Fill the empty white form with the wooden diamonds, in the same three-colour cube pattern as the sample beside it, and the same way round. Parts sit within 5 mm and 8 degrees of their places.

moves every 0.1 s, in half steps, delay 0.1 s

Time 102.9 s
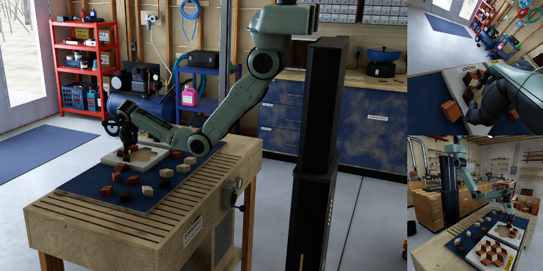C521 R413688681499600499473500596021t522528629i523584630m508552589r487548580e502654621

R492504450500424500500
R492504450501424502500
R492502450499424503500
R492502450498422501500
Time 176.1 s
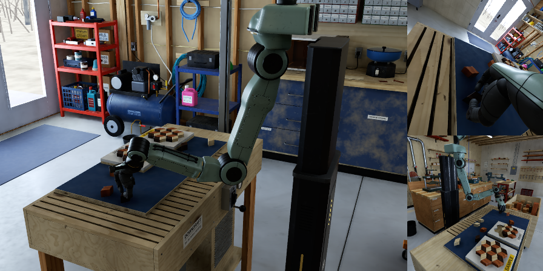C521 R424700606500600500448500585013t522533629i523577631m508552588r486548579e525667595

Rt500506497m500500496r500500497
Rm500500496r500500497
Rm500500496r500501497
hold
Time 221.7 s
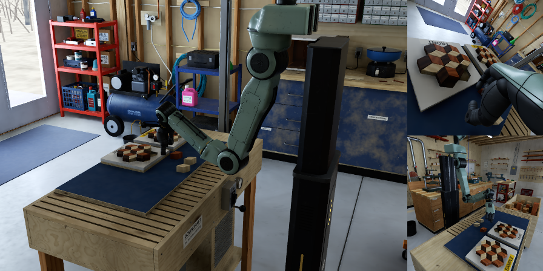C521 R459690684500600500480500598021t522528629i522585630m508552589r487548579e534668612

R582510438498444501500
R577520442498446501500
R556528457500460500500
R532530475500478500500
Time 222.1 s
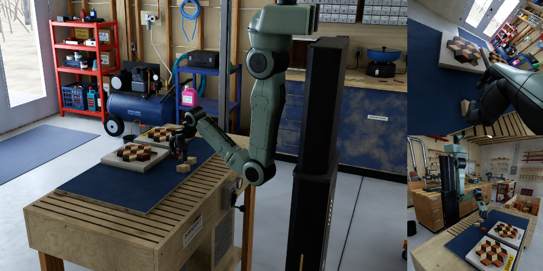C521 R475693672500600501444499583021t522528629i522585630m508552589r487548579e555670597

R513522491499490498500
R504514500
R500506500
hold
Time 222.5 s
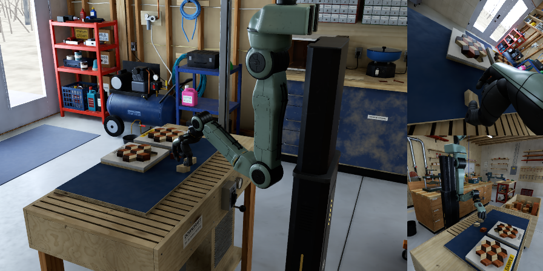C521 R477697671500600500440500580021t522528629i522585630m508552589r487548579e557670595

hold
R499512498t500502500i500498500
R499524498500502500500i500499500
R500518500t500504499i500497499m500500498r500500498
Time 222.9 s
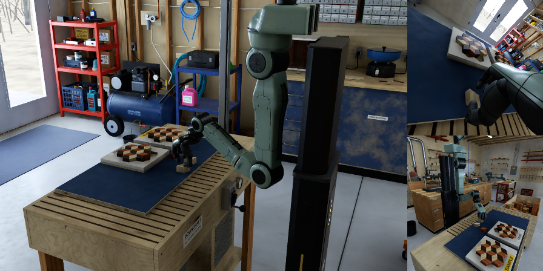C521 R476699671500600500441500581020t522529629i523584630m508552589r487548579e558670594

Rt500501500i500498500m500500501r500500501
Rt500501500i500498500m500501500r500499500
Rt500499501i500500501m500500501r500500501
Rt500500499i500499500
Rt499500500i500499500
Rt500504500i501495500
hold
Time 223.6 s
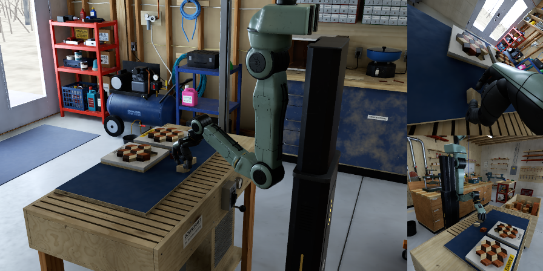C521 R476700671500600500441500581017t522531628i523581630m508552589r487548580e558670594

Rt500504500i500495500
Rt500501500i500498500
Rt500500499i500498499
Rt501503498i501495498m500500497r500500497
Rt501505497i501494497m500500496r500500496
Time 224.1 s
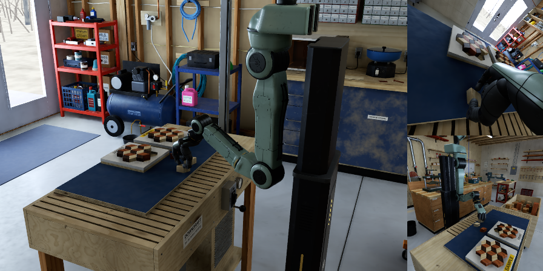C521 R476700671500600500441500581013t522533629i523577631m508552589r487548579e558670594

hold
Rt500507498i501492497m500500496r500500497
Rm500500496r500500497
Rm500500496r500500497
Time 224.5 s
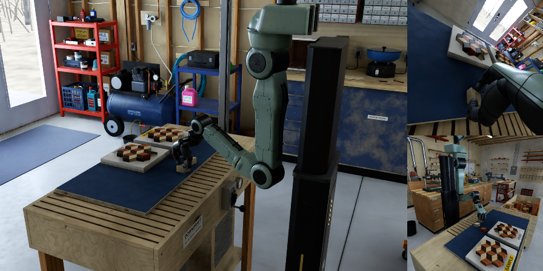C521 R476700671500600500441500581012t523534629i523578631m508552585r487548575e558670594

Rm500500496r500501497
R500500500m500500496r500501497
R500498500
R500496500m500501497r500501497
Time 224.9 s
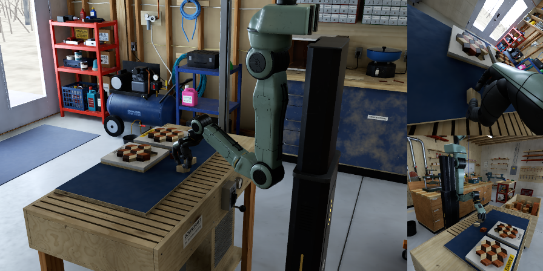C521 R476700671500600500441500581012t523533629i523577631m508552579r487549571e558670594

R500492500
R500480500
R498466501m500501499r500502498
R489454505498492501500
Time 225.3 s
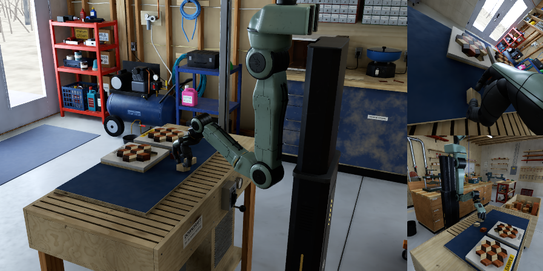C521 R476697671500600500441500581013t523533629i523577631m508553576r486550568e557670595

R473450513498480501500
R442462528499458498500
R413478539499438498500
R403490545497432499500
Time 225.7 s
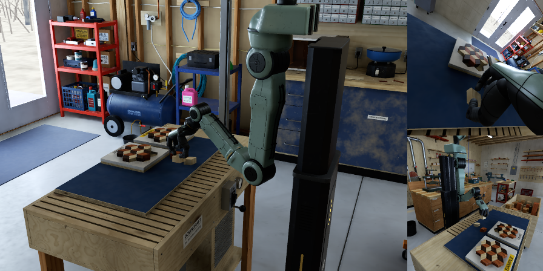C521 R467687675501600500424501565013t523533629i523577631m508554576r486552567e544670608

R405496544496432500500
R410498541497434502500
R418500538499440503500
R426502533499446503500
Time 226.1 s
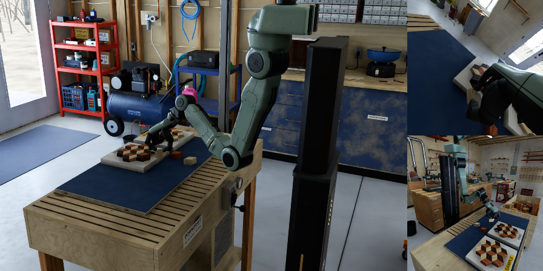C521 R446687684502600498402502519013t523533629i523577631m508554576r486552567e527663628

R444504524498460501500
R465504515498476501500
R483504506499488503500
hold
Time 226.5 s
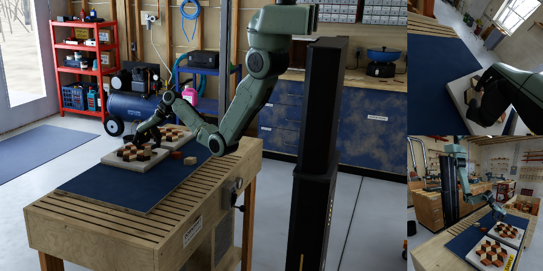C521 R435687689502600498400502492013t523533629i523577631m508554576r486552567e519657637

hold
hold
hold
hold
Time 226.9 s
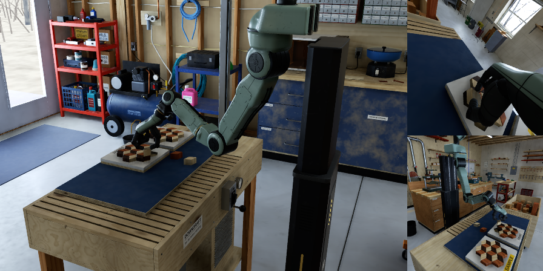C521 R435688689502600498400501491013t523533629i523577631m508554576r486552567e519657637

hold
R500500500
R502506499503498501500
R502512499506498501500
